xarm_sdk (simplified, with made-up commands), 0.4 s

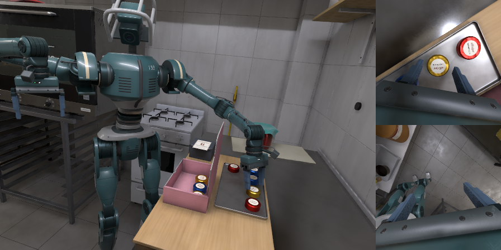R 256 -377 297, 0 0 -100, 0 -100 0, 110. L 612 320 63, 27 -1 -96, -2 -100 1, 67. Base. Camera 1094 -344 529, -80 52 -31, 52 85 10
right.set_servo_cartesian([256.0, -376.8, 297.1, 180.0, 0.0, 0.0])
right.set_gripper_position(850)
left.set_servo_cartesian([611.8, 320.2, 62.6, 179.6, -15.4, -0.8])
left.set_gripper_position(520)
base.move(0.0, 0.0, 0.0)

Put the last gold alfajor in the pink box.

left.set_servo_cartesian([611.7, 319.8, 36.7, 179.6, -15.4, -0.7])
left.set_gripper_position(486)
